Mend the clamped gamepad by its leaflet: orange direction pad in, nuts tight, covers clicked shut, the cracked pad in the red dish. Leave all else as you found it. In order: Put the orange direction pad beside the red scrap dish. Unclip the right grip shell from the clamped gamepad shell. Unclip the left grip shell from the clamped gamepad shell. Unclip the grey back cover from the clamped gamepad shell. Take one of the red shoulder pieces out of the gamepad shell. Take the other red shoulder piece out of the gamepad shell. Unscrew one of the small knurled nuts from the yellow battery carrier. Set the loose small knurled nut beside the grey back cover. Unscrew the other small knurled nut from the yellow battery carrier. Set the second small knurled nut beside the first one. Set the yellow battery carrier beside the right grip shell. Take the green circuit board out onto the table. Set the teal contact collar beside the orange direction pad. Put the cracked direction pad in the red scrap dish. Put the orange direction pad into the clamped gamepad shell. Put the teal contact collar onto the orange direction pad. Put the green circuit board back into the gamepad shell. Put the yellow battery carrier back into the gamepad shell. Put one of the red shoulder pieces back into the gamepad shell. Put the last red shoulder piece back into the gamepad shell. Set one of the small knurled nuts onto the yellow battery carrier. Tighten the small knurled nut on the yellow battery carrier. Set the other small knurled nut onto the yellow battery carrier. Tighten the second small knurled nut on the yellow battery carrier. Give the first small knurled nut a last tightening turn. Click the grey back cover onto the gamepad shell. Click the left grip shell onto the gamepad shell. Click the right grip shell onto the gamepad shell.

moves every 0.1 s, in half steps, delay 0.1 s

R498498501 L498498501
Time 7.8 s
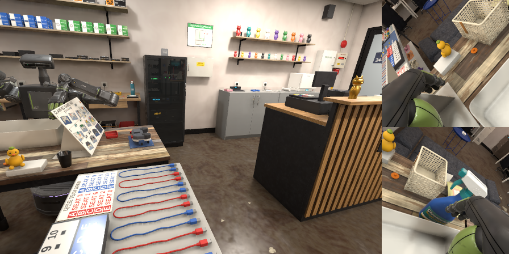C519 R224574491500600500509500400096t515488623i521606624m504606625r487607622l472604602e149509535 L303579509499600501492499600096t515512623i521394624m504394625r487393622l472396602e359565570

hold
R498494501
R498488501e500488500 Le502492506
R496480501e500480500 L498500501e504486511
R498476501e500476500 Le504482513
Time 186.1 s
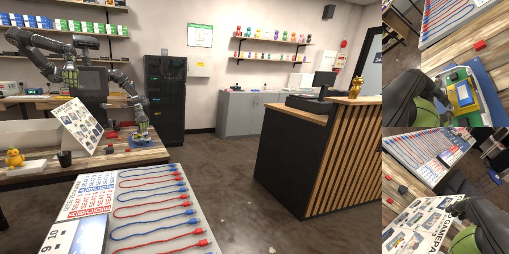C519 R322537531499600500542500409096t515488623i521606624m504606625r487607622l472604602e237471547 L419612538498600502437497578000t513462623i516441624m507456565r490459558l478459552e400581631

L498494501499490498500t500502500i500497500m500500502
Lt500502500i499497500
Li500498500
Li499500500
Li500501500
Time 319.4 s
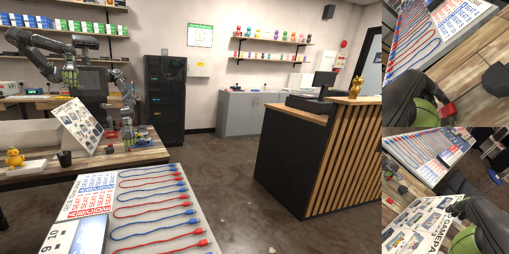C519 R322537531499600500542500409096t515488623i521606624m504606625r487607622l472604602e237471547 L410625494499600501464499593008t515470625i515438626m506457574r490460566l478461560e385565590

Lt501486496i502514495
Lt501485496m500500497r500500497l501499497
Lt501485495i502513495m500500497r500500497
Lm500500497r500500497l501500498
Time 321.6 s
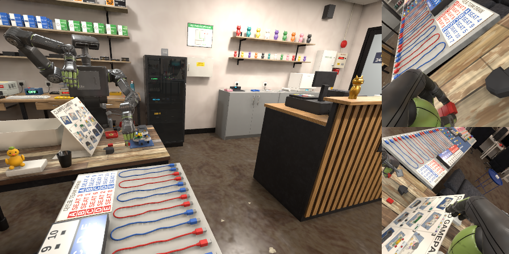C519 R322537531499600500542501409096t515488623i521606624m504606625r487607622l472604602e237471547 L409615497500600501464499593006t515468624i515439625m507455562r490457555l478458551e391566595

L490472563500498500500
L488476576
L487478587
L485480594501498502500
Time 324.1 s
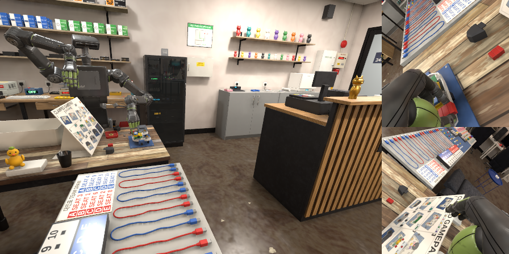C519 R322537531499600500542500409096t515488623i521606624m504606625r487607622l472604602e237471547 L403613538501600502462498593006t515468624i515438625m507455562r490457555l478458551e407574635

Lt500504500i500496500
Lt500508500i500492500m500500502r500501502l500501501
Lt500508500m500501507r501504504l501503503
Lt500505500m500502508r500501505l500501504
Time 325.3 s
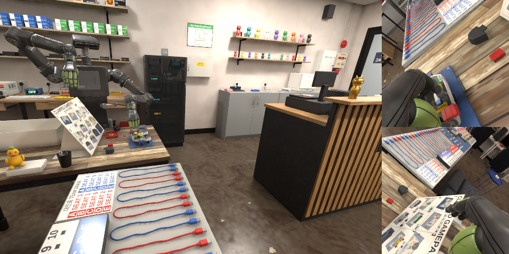C519 R322537531499600500542500409096t515488623i521606624m504606625r487607622l472604602e237471547 L403609538501600502462498593019t515477624i515429626m506457574r490460566l478461559e408573634

hold
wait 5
L496498501
hold
hold
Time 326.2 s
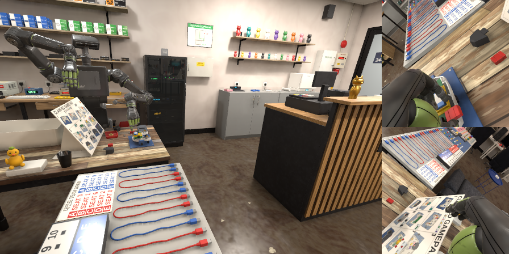C519 R322537531499600500542500409096t515488623i521606624m504606625r487607622l472604602e237471547 L403607538501600502462498593019t515477624i515429626m506457574r490460566l479461559e408572634

hold
L494492494
L487488487500498500500
L475494477
L465508465500498500500
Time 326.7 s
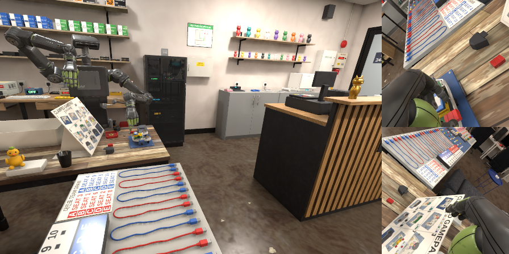C519 R322537531499600500542500409096t515488623i521606624m504606625r487607622l472604602e237471547 L402606536500600502462498592019t515477624i515429626m506457574r490460566l479461559e408572632

L453520448498498501500
L445526438498496501500
L438528435
L437528433497498499500
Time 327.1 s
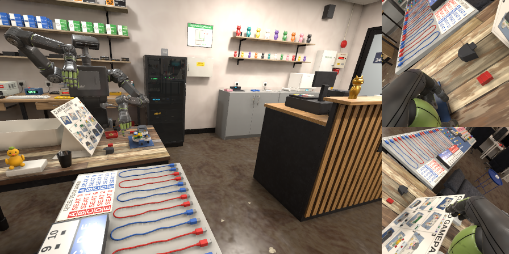C519 R322537531499600500542500409096t515488623i521606624m504606625r487607622l472604602e237471547 L392612525499600502460498591019t515477624i515429626m506457574r490460566l479461559e401576621

L441528438497496499500
L447524444
L457520455
L470514468498498501500e474496467
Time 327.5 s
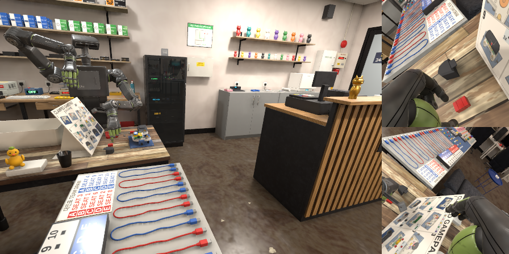C519 R322537531499600500542500409096t515488623i521606624m504606625r487607622l472604602e237471547 L380618511500600501458499591019t515477624i515429626m506457574r490460566l479461559e390579607

L483506482
hold
hold
hold
hold
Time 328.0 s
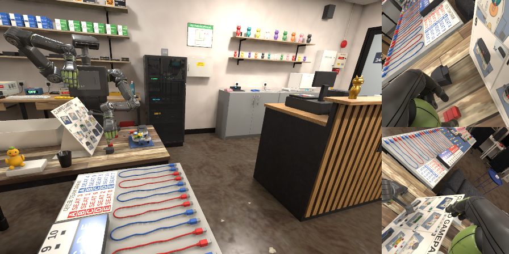C519 R322537531499600500542500409096t515488623i521606624m504606625r487607622l472604602e237471547 L377620508499600501457499590019t515477624i515429626m506457574r490460566l479461559e386579603

hold
L501498502
L501498504
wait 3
L501502504500502500500
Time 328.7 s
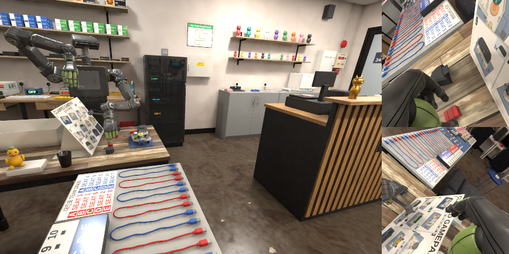C519 R322537531499600500542500409096t515488623i521606624m504606625r487607622l472604602e237471547 L377620508499600501457499590019t515477624i515429626m506457574r490460566l479461559e387579603

L501508504500504500500
L501512504
L501514504
L501512502
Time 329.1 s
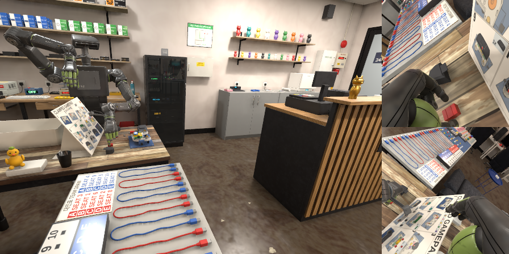C519 R322537531499600500542500409096t515488623i521606624m504606625r487607622l472604602e237471547 L377622508499600501459499591019t515477624i515429626m506457574r490460566l479461559e387580604

L498510501
L498506501
L499504503
hold
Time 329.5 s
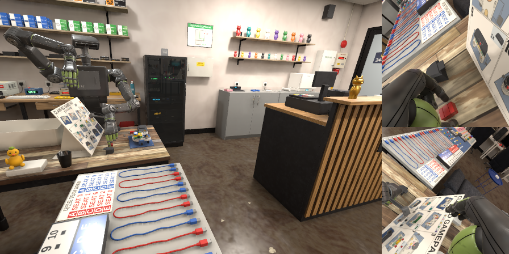C519 R322537531499600500542500409096t515488623i521606624m504606625r487607622l472604602e237471547 L377624508499600501459499591019t515477624i515429626m506457574r490460566l479461559e386580605

hold
Lt500494500i500505500
Lt500490500
L500498500t500496500i500506500
Lt500496500i500506500
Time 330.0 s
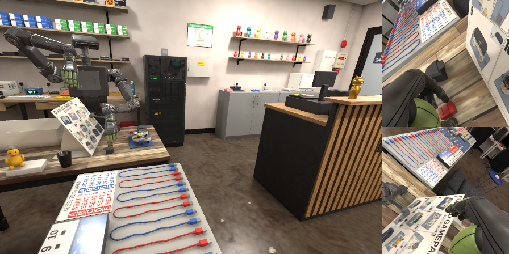C519 R322537531499600500542500409096t515488623i521606624m504606625r487607622l472604602e237471547 L377625508499600501459499591013t515472624i515433626m506457574r490460566l479461559e386581605

Lt500497500i500506500
Lt500496499i500505499
Lt501491498i501509497m500500498r500500498l500499498
Lt501486496i502514495m501500497r500500497l501500497
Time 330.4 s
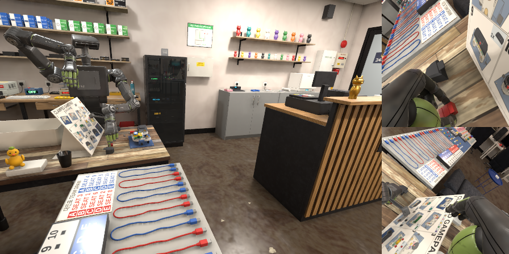C519 R322537531499600500542500409096t515488623i521606624m504606625r487607622l472604602e237471547 L378625508499600501459499591007t515469624i515437626m506457574r490460566l479461559e386580605

Lt501486496l501499497
Lt501485496m500500497r500500497l501499497
Lm500500497r500500497
Li502513496m500500497l500500498
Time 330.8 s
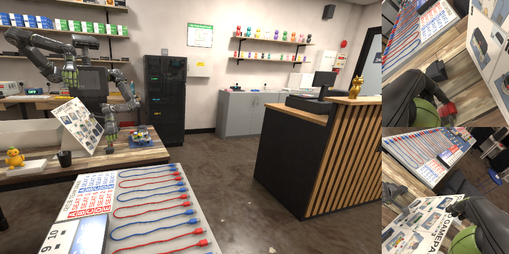C519 R322537531499600500542500409096t515488623i521606624m504606625r487607622l472604602e237471547 L377625508499600501459499591005t515468624i515439625m506457570r490460562l479460556e386580605

Lm500500497r500500497l500500498
hold
Lm500500497r500499497l500499498
L499494503t501487496i502513496m500500497l500499498
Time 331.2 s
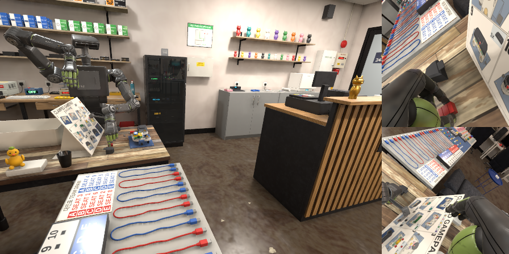C519 R322537531499600500542500409096t515488623i521606624m504606625r487607622l472604602e237471547 L377625508499600501459499591005t515467624i515438625m507456567r490460559l479460553e386580605

L501484502t501488496i502512496m500500497
L505472503m500499498r499499499l500499499
L520468508r499499499l500499499
L536468513500502500500t502487496i502513496m500499499
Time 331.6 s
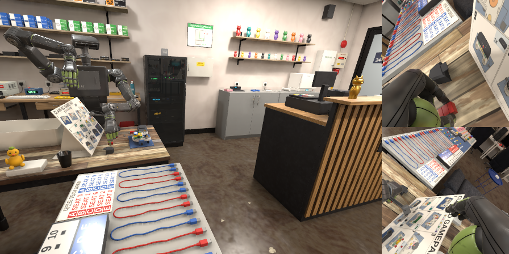C519 R322537531499600500542500409096t515488623i521606624m504606625r487607622l472604602e237471547 L378621509499600501459499591005t515467624i515438625m507456564r490458557l478459551e387580605

L559468518r500499499
L575466523502504499500t502486496
L585464526i502514495r500499499
L587462526500504500500
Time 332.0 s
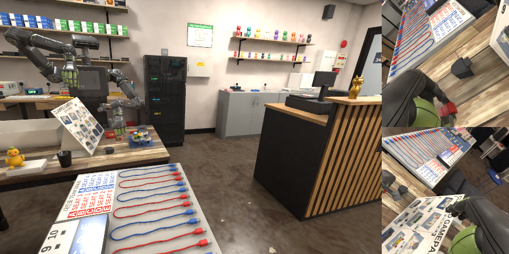C519 R322537531499600500542500409096t515488623i521606624m504606625r487607622l472604602e237471547 L392614513500600501461499592006t515467624i515438625m507455563r490458556l478458551e394576609

L580466524
L566474520500502500500
L545486514
L529496509499502498500
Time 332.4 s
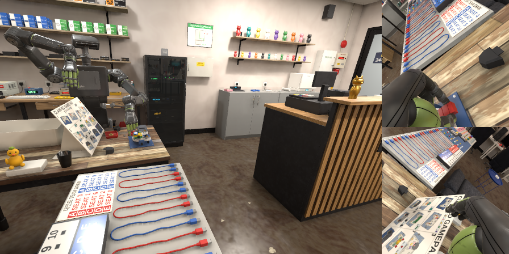C519 R322537531499600500542500409096t515488623i521606624m504606625r487607622l472604602e237471547 L408608517499600501462499593006t515467624i515439625m507455563r490457556l478458551e401572614

L515500506e508494506
L503500503e505494503
hold
hold
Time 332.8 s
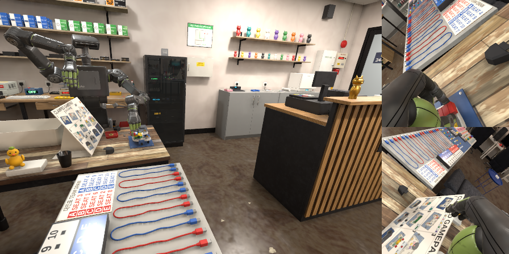C519 R322537531499600500542500409096t515488623i521606624m504606625r487607622l472604602e237471547 L411608518500600501463500593006t515467624i515439625m507455563r490457556l478458551e403570616

hold
hold
hold
L496498499
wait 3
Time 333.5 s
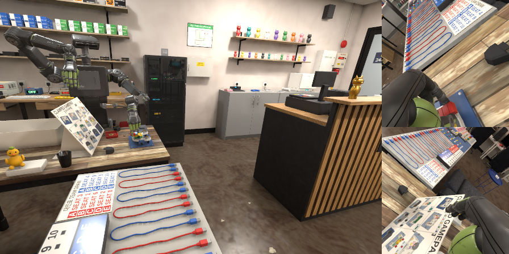C519 R322537531499600500542500409096t515488623i521606624m504606625r487607622l472604602e237471547 L411609518500600501463500593006t515467624i515439625m507455563r490457556l478458551e403570616

L499500503501500502500
L501504504
L501508504
L499510503
L498510501
